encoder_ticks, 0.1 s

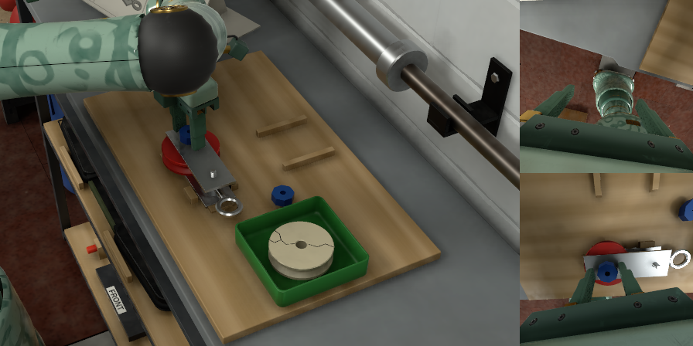R joints 116 43 -124 117 -111 74 -135, 445 -195 70, 3 2 -100, 9 -100 -2, 42. L joints 119 43 -94 140 138 -103 127, 316 146 201, 0 0 -100, 0 -100 0, 110. Torso joints 287. Camera 14 -1128 909, 38 64 -67, 86 -50 2
3371,2533,641,3378,784,2895,512,42,3406,2541,973,3639,3622,880,3496,110,287

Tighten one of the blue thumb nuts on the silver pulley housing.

3385,2522,623,3373,802,2880,303,42,3406,2541,973,3640,3623,880,3496,110,287
